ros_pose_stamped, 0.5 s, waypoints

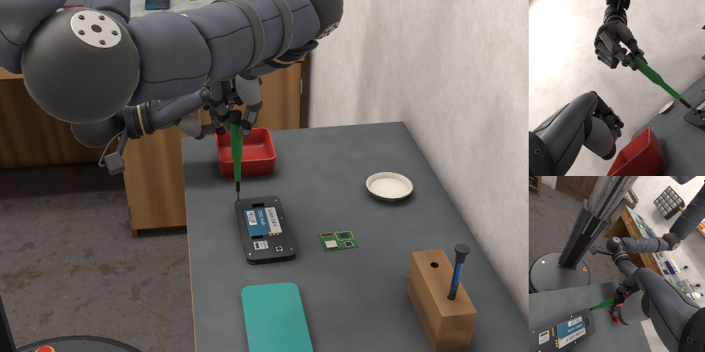R 412 -49 1023, 0 9 -100, -85 53 5, 3, tips 16 34 124, 16 59 125, 6 45 63, -10 43 56, -22 42 50. L 405 64 962, 84 25 -49, -51 3 -86, 0, tips 21 -44 80, 18 -48 125, 6 -43 74, -10 -40 67, -22 -39 60. Base. Camera 509 -868 1489, -6 83 -56, 100 7 -1
right_pose: {position: {x: 0.4120, y: -0.0487, z: 1.0228}, orientation: {x: -0.483, y: 0.875, z: 0.038, w: 0.021}}
right_gripper: {position: 0.0027}
right_thumb: {thumb_x: 0.0156, thumb_y: 0.0342, thumb_z: 0.1242}
right_index: {index_x: 0.0157, index_y: 0.0588, index_z: 0.1252}
right_middle: {middle_x: 0.0064, middle_y: 0.0450, middle_z: 0.0629}
right_ring: {ring_x: -0.0103, ring_y: 0.0430, ring_z: 0.0559}
right_little: {little_x: -0.0221, little_y: 0.0421, little_z: 0.0504}
left_pose: {position: {x: 0.4048, y: 0.0641, z: 0.9625}, orientation: {x: -0.644, y: 0.574, z: -0.267, w: 0.429}}
left_gripper: {position: 0.0000}
left_thumb: {thumb_x: 0.0209, thumb_y: -0.0443, thumb_z: 0.0804}
left_index: {index_x: 0.0176, index_y: -0.0479, index_z: 0.1246}
left_middle: {middle_x: 0.0060, middle_y: -0.0434, middle_z: 0.0743}
left_ring: {ring_x: -0.0101, ring_y: -0.0398, ring_z: 0.0666}
left_little: {little_x: -0.0223, little_y: -0.0387, little_z: 0.0599}
base: {forward: 0.0000, left: 0.0000, turn_left: 0.000}

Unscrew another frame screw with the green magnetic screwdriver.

right_pose: {position: {x: 0.4118, y: -0.0489, z: 1.0211}, orientation: {x: -0.483, y: 0.875, z: 0.038, w: 0.021}}
right_gripper: {position: 0.0000}
right_thumb: {thumb_x: 0.0178, thumb_y: 0.0522, thumb_z: 0.1182}
right_index: {index_x: 0.0187, index_y: 0.0402, index_z: 0.1179}
right_middle: {middle_x: 0.0063, middle_y: 0.0451, middle_z: 0.0630}
right_ring: {ring_x: -0.0106, ring_y: 0.0424, ring_z: 0.0556}
right_little: {little_x: -0.0217, little_y: 0.0422, little_z: 0.0504}
left_pose: {position: {x: 0.4047, y: 0.0640, z: 0.9623}, orientation: {x: -0.646, y: 0.577, z: -0.264, w: 0.425}}
left_thumb: {thumb_x: 0.0210, thumb_y: -0.0440, thumb_z: 0.0798}
left_index: {index_x: 0.0169, index_y: -0.0484, index_z: 0.1246}
left_middle: {middle_x: 0.0060, middle_y: -0.0432, middle_z: 0.0748}
left_ring: {ring_x: -0.0101, ring_y: -0.0399, ring_z: 0.0665}
left_little: {little_x: -0.0221, little_y: -0.0389, little_z: 0.0600}
base: {forward: 0.0006, left: -0.0001, turn_left: 0.001}
